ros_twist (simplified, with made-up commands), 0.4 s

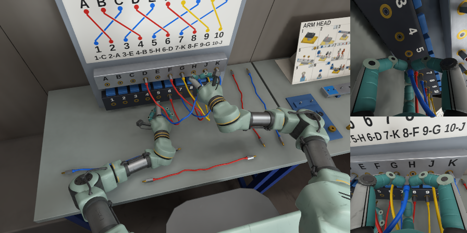R 644 -79 1079, 98 11 -17, -1 -81 -59, 9, tips 0 -15 131, 10 3 131, -11 4 131. L 657 76 924, 99 -13 -7, 8 10 99, 9, tips 0 14 131, 10 -5 131, -11 -5 131. Base. Camera 74 168 1698, 55 -16 -82, -23 -97 3

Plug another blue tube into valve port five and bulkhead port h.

right_twist: {linear: {x: 0.027, y: 0.000, z: -0.058}, angular: {x: 0.00, y: -0.18, z: 0.03}}
right_gripper: {position: 0.000}
right_thumb: {thumb_x: 0.000, thumb_y: 0.000, thumb_z: 0.000}
right_index: {index_x: 0.002, index_y: 0.003, index_z: 0.000}
right_middle: {middle_x: -0.002, middle_y: -0.002, middle_z: -0.002}
left_twist: {linear: {x: 0.009, y: -0.015, z: -0.001}, angular: {x: 0.00, y: 0.00, z: 0.00}}
left_gripper: {position: 0.000}
left_thumb: {thumb_x: 0.000, thumb_y: -0.004, thumb_z: -0.002}
left_index: {index_x: -0.003, index_y: 0.001, index_z: -0.001}
left_middle: {middle_x: 0.004, middle_y: 0.001, middle_z: -0.002}
cmd_vel: {linear: {x: 0.000, y: 0.000}, angular: {z: 0.000}}
